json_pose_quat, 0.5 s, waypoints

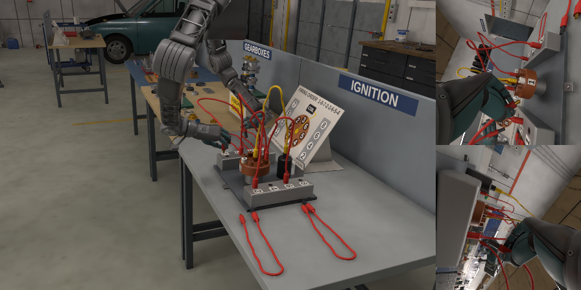R -114 58 957, 85 52 -5, -45 78 44, 10, tips 15 35 124, 21 60 126, 4 60 125, -13 56 122. L -5 232 942, -53 -50 -68, 84 -42 -35, 10, tips 15 -36 124, 21 -61 126, 4 -61 125, -13 -55 121. Base. Camera 101 1534 1500, -6 -92 -39, -100 6 2
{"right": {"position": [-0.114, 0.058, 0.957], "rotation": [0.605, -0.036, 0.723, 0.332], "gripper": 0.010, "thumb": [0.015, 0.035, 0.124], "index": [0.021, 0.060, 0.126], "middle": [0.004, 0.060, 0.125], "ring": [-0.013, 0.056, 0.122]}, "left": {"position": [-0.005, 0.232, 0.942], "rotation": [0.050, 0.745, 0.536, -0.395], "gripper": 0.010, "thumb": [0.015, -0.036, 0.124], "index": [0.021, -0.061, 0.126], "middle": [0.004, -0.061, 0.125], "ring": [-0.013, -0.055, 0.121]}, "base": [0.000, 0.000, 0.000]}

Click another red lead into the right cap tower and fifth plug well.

{"right": {"position": [-0.134, 0.083, 0.968], "rotation": [0.640, -0.165, 0.690, 0.294], "gripper": 0.000, "thumb": [0.016, 0.052, 0.118], "index": [0.020, 0.048, 0.122], "middle": [0.004, 0.056, 0.123], "ring": [-0.012, 0.054, 0.121]}, "left": {"position": [-0.040, 0.280, 0.954], "rotation": [0.103, 0.765, 0.386, -0.506], "gripper": 0.000, "thumb": [0.017, -0.057, 0.116], "index": [0.020, -0.046, 0.121], "middle": [0.004, -0.055, 0.122], "ring": [-0.012, -0.055, 0.121]}}
